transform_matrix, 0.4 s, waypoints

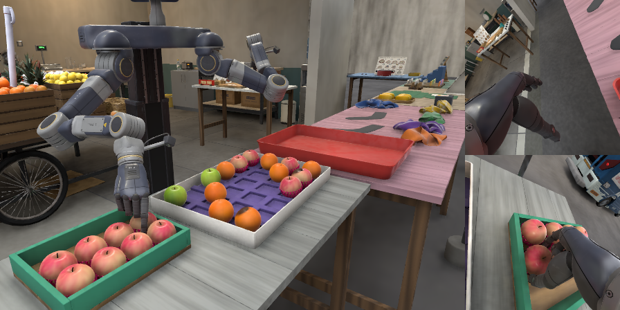R 560 -379 858, 0 0 -100, 91 -42 0, 43, tips 17 8 125, 16 88 125, 6 45 63, -10 43 56, -22 41 51. L 43 577 1069, 0 0 -100, 50 -87 1, 96, tips 15 12 123, 21 -106 124, 4 -106 125, -13 -107 122, -28 -104 102. Base. Camera 1243 -681 1257, -72 62 -31, 66 75 -1
right matrix: 0.416 0.909 0.001 0.560 0.909 -0.416 -0.003 -0.379 -0.002 0.002 -1.000 0.858; gripper: 0.043; thumb: 0.017 0.008 0.125; index: 0.016 0.088 0.125; middle: 0.006 0.045 0.063; ring: -0.010 0.043 0.056; little: -0.022 0.041 0.051
left matrix: 0.868 0.497 0.003 0.043 0.497 -0.868 -0.004 0.577 0.001 0.005 -1.000 1.069; gripper: 0.096; thumb: 0.015 0.012 0.123; index: 0.021 -0.106 0.124; middle: 0.004 -0.106 0.125; ring: -0.013 -0.107 0.122; little: -0.028 -0.104 0.102
base: 0.000 0.000 0.000

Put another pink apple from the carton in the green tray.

right matrix: 0.393 0.919 0.000 0.562 0.919 -0.393 -0.003 -0.370 -0.002 0.001 -1.000 0.887; gripper: 0.053; thumb: 0.016 0.000 0.125; index: 0.016 0.093 0.125; middle: 0.006 0.044 0.068; ring: -0.010 0.042 0.058; little: -0.021 0.041 0.052
left matrix: 0.868 0.497 0.003 0.043 0.497 -0.868 -0.005 0.577 0.000 0.005 -1.000 1.069
